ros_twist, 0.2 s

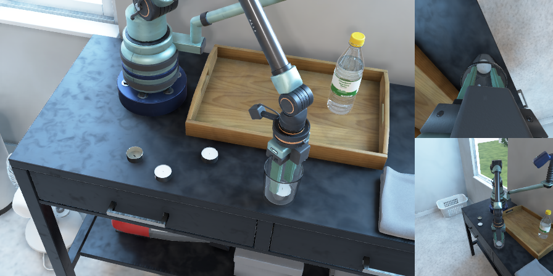R 244 367 808, 0 0 -100, 83 -55 0, 32. Camera 946 378 1673, -66 -16 -73, -25 97 1

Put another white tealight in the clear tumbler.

twist: {linear: {x: -0.003, y: -0.003, z: 0.098}, angular: {x: 0.00, y: 0.00, z: 0.00}}
gripper: {position: 0.032}
